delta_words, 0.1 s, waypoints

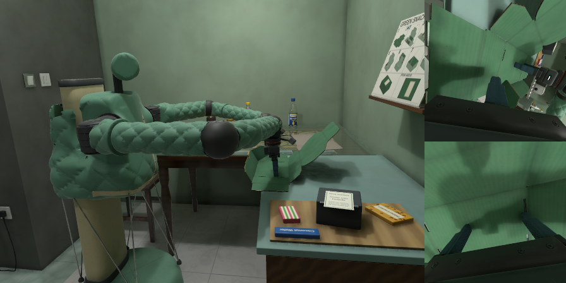R 268 448 1287, 7 100 -1, -21 0 -98, 110. L 284 420 1509, -4 66 -75, -14 -75 -65, 0. Base. Camera 463, -1 23 97, 100 6 0

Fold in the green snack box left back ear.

R down 10 near 1 tipaway 0 open 1 L right 40 down 9 away 25 cw 1 tipleft 1 open 1
